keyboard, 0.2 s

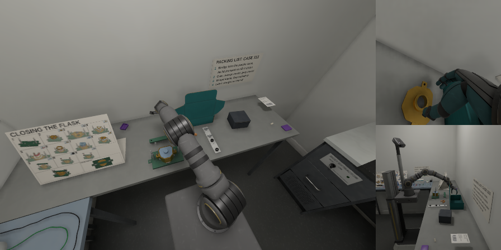R -135 639 642, 0 100 0, 22 0 98, 55, tips 13 5 105, 18 73 105, 4 74 105. Base. Camera 705, 0 74 67, 100 0 0

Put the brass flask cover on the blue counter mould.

> f1
